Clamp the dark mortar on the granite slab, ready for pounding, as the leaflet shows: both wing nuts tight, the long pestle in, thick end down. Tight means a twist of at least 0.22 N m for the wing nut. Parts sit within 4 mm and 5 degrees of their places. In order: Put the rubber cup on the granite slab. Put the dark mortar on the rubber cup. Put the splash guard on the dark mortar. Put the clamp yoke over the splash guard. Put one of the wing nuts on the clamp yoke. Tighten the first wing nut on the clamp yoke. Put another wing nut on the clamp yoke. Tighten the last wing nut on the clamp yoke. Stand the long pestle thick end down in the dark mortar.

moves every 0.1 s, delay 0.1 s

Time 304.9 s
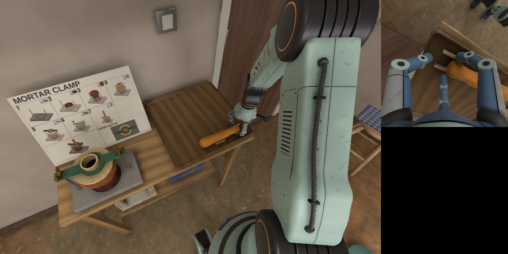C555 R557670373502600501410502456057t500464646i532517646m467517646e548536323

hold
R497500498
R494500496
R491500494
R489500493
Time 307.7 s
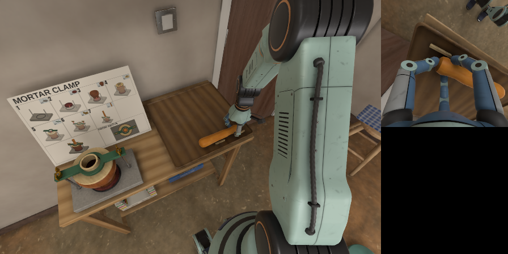C555 R551670369504600497411502455031t500480645i520511646m477512646e544535322

R496487502487500484500t500517491i473488484m529486483
R495481503487500480500t500520489i470486481m532484480
R495478502489501478500t500522488i467484478m535483477
R493476502492501476500
R490475501494501475500
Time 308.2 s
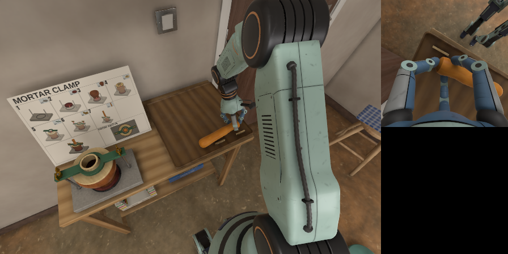C555 R549660369536590476414522454030t500481645i520511646m477513646e535540325

R486473500497502474500i468484478
R483472499499502474500
R480473497501501474500
R478474495503501474500
R475475493505501473500
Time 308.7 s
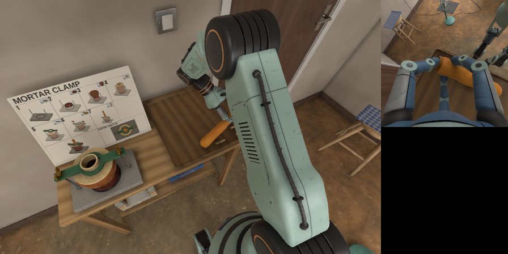C555 R541644369573563473433559456030t500481644i520512646m476513646e520546326

R472476491507500473500
R470477491509498474500t500520489i467484478m536484477
R469476492510496477500
R470469500509491484500
R472461509508484490500
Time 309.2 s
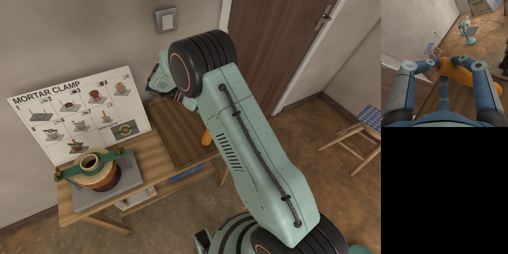C555 R526629365595527484469589467030t500481644i520512646m477513646e504553323

R469460510507480494500
R463464506506480497500
R454468501505480499500
R449472496504479500500
R448474491503480500500
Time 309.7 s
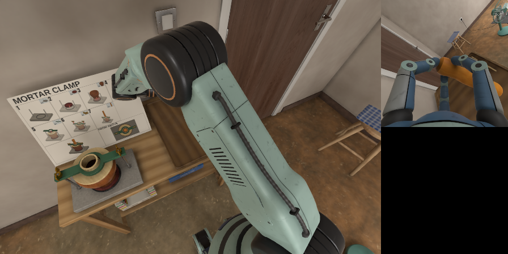C555 R505609370595520522487595471030t500481644i520512646m477513646e496545310

R447474487504481500500t500519490i467485477m536485477
R448475484504481500500
R449474481504481500500
R450475478504481501500
R452476476504482501500
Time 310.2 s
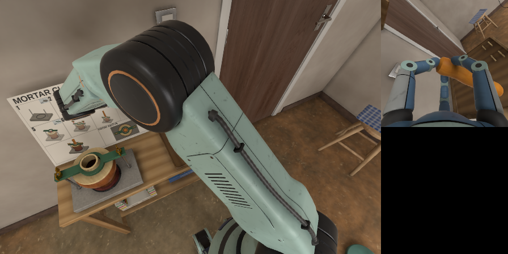C555 R475595362580517557497597475030t500481644i520512646m477513646e490537294

R453478472504482500500
R453481469505481501500
R456485468505482501500t499518491i466485477
R458488468505482501500
R461491468505483502500
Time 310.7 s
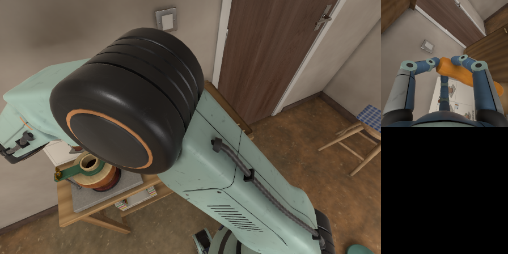C555 R449584347556512582502599484030t500481644i520512646m477513646e487533280

R465494468505484502500
R468498467504485502500
R469501466504485502500
R470503466504485502500
R472504465503485502500
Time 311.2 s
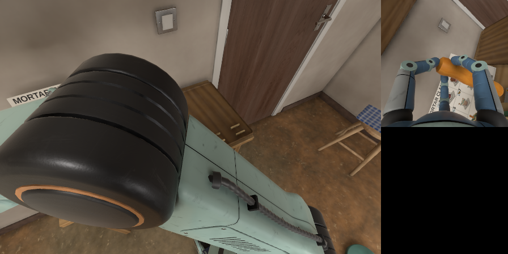C555 R429582329528506596502600493030t500481644i520512646m477513646e485532268

R476505467503486502500
R481506472502488502500
R487505481501492501500t499517492i466486477m537485477
R492503489501495501500
R496501495
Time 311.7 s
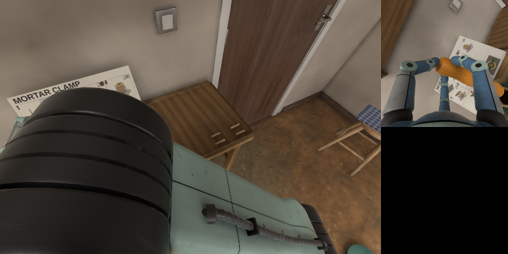C555 R418585314507503600500600497030t500481645i520512646m477513646e483532260

hold
hold
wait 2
R500505499
R500511498501500499500
R499514498
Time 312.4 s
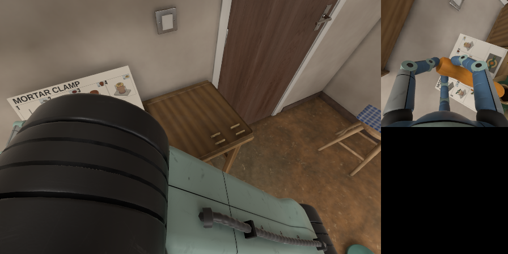C555 R417587313506502600500600498030t500481645i520512646m477513646e482533259

R499515499
R500515499t499516492m537485476
R500516500
R500519500
R500523500
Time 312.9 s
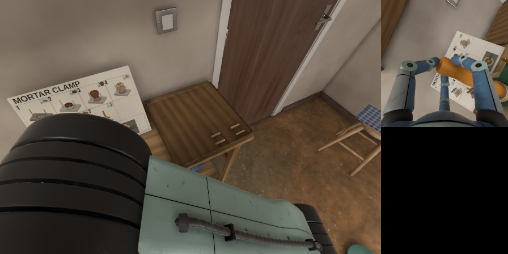C555 R417595313506501600500600499030t500481645i520512646m477513646e478537259

R500526500
R501530500
R501530500
R500528499
R500522499t499515493i465487477
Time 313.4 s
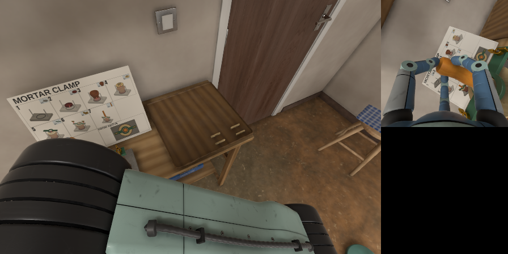C555 R417611313506501600500600499030t500481645i520512646m477514646e471545258

R501515500
R501507501
R500502500
hold
hold
hold
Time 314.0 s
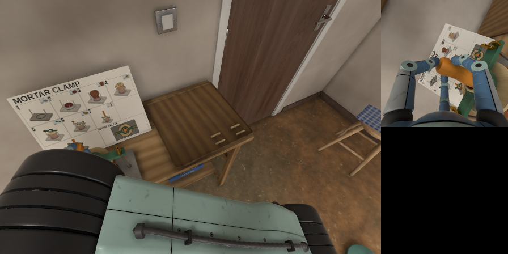C555 R417617313506501600500600499030t500481645i520512646m477513646e468549258

R500502500
R499504500
R499505500
R500504500
R500502500
R500501500t499514493i465488476m538486475
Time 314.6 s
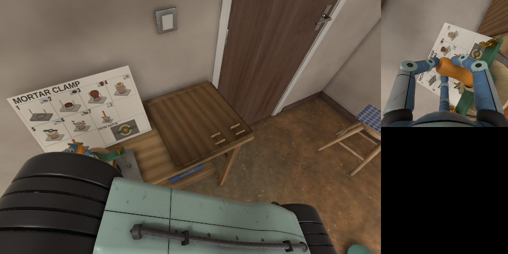C555 R417618313506501600500600499030t500481645i520512646m477513646e467551258

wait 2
Rt499509497i469492483m533489481
Rt499506498i473494486m529492484
Rt500503499i486496494m515495494
Rt500501499i499500500m501500500
Rt500499499i501501500m499501500
hold
Rt500499500i500501500m500501500
Rt500498500i502502500m498502500
Rt500497500
hold
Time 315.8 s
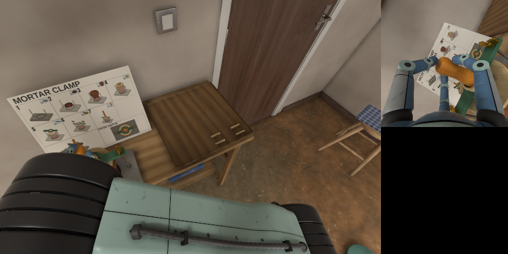C555 R417619313506501600500600499038t500476645i523513646m474515647e467551258

Rt500497501i502501500m501499500
Rt500497501m501499500
Rt500490501i507504500m496502500
hold
hold
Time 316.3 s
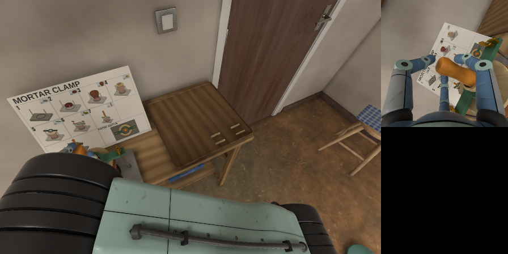C555 R417619313506501600500600499048t500468646i528516646m472516647e467551258

hold
hold
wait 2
R500500496
R500500490
R499500482
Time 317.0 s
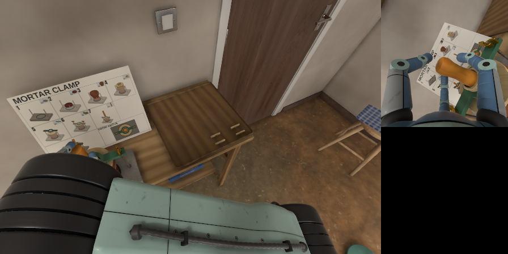C555 R417619312506501600500600499055t500465646i531518646m469518647e467551258

R498500475
R498499472
R499497471
R499490473
R499482476
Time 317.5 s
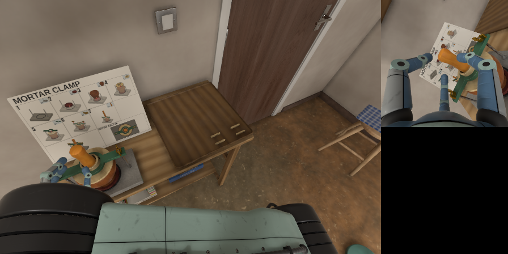C555 R416618299506501600500600498055t500465646i531518646m469518647e467551250

R499477480
R499476484
R499481489
R499489493
R500495497
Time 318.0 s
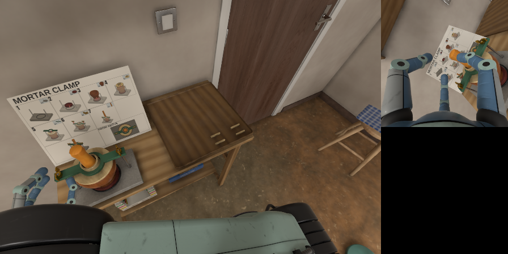C555 R415607288506502600500600498056t500465646i531518646m469518647e471546245

hold
hold
hold
hold
hold
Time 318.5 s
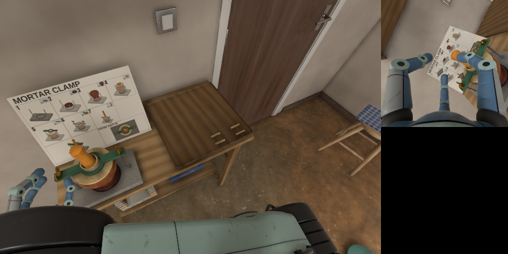C555 R415606288506502600500600498056t500465646i531518646m469518647e471546245

hold
hold
hold
hold
hold
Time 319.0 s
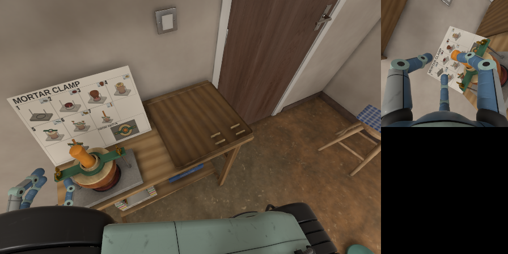C555 R415606288506501600500600498056t500465646i531518646m469518647e471546245

done
